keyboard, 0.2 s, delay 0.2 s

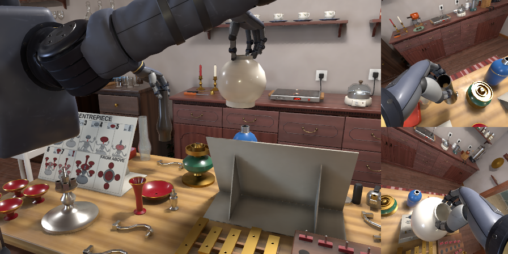R 150 61 924, -3 100 6, 78 -1 63, 49, tips 15 13 124, 21 76 125, 4 77 126, -13 70 122, -28 73 109. L -116 233 1227, 39 90 -20, -47 0 -88, 34, tips 15 -23 124, 21 -71 125, 4 -73 125, -12 -66 122, -28 -68 110. Base. Camera 571, -1 29 96, 100 2 0

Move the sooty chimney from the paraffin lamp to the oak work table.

R> x15 L> f44 x15
